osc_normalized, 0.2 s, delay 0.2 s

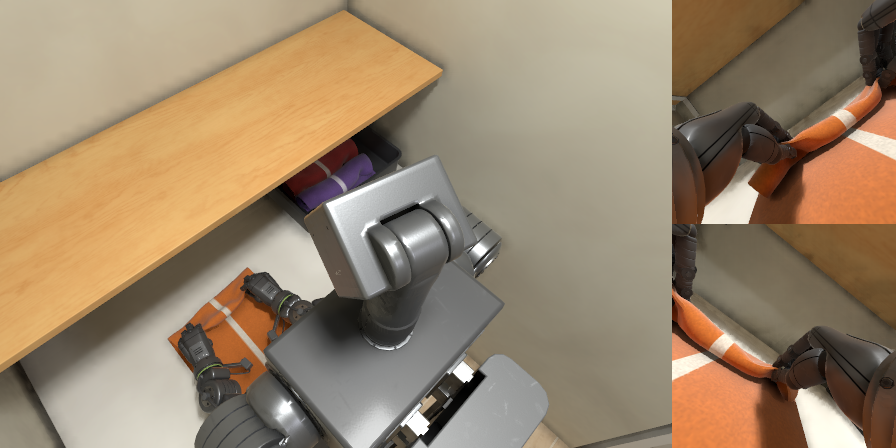R 461 5 33, 66 17 -73, 74 5 67, 0, tips 14 33 105, 19 46 106, 3 42 106, -10 39 102, -24 40 91. L 451 159 34, 65 -17 -74, -74 6 -67, 0, tips 13 -33 105, 18 -46 107, 3 -45 107, -11 -38 102, -23 -40 92. Base. Camera -37 185 1078, 39 -40 -83, -69 -73 3

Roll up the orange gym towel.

[0.001, -0.003, 0.004, 0.000, 0.000, 0.000, 0.99, 0.000, 0.000, 0.000, 0.000, 0.000, 0.000, 0.000, 0.000, 0.000, 0.000, 0.000, 0.000, 0.000, 0.000, 0.000, 0.002, 0.000, 0.000, 0.000, 0.000, 0.000, 1.00, 0.000, 0.000, 0.000, 0.000, 0.000, 0.000, 0.000, 0.000, 0.000, 0.000, 0.000, 0.000, 0.000, 0.000, 0.000, 0.000, 0.000, 0.000]
